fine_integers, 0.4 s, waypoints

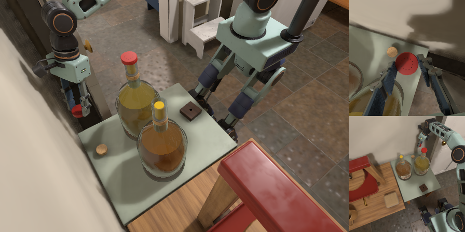R 755 -44 218, 23 12 -97, 52 -86 2, 46. Base. Camera 744 484 790, -33 -46 -83, -82 57 1
75508,-4395,21774,-29472,-8242,-3989,4564,0,0,0

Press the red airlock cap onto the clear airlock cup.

70696,3334,34830,-29810,-8561,-4194,3645,-11,2,0
